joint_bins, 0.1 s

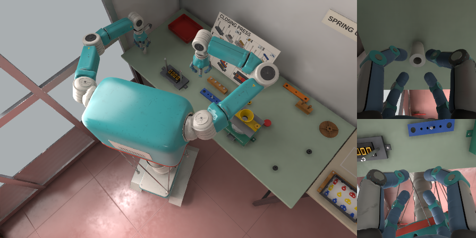R joints 89 57 -57 121 106 -100 -108, 364 -169 290, 0 0 -100, -97 -23 0, 32, tips 0 -23 123, 23 0 123, 0 23 123, -23 0 123. L joints 72 42 -68 59 -97 82 -42, 591 290 71, 0 0 -100, 31 -95 0, 38, tips 0 26 123, 26 0 123, 0 -26 123, -26 0 123. Torso joints 417. Base. Camera -290 -340 1258, 35 18 -92, 33 -94 -6

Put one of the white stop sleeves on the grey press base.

128 128 128 127 128 128 127 66 128 128 128 128 128 128 128 128 128 128 128 128 128 127 128 126 128 128 127 76 128 128 128 128 128 128 128 128 128 128 128 128 128 128 128 128
